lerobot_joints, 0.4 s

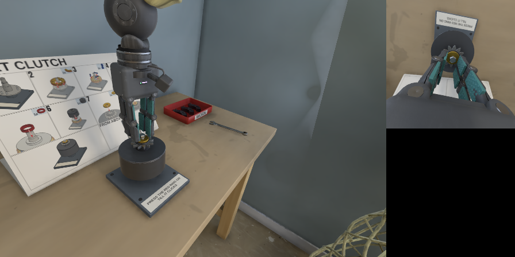R joints 133 2 -6 87 4 -46 46, 842 -306 150, 0 0 -100, 82 57 0, 25. Torso joints 668. Camera 804 76 375, -20 -84 -50, -98 18 10
{"j1.pos": 132.6, "j2.pos": 2.4, "j3.pos": -6.4, "j4.pos": 86.9, "j5.pos": 4.0, "j6.pos": -45.9, "j7.pos": 46.2, "grip.pos": 22, "t1.pos": 668.5}

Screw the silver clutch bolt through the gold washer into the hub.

{"j1.pos": 132.4, "j2.pos": 10.7, "j3.pos": 4.4, "j4.pos": 86.2, "j5.pos": -14.8, "j6.pos": -47.1, "j7.pos": 4.8, "grip.pos": 23, "t1.pos": 668.5}
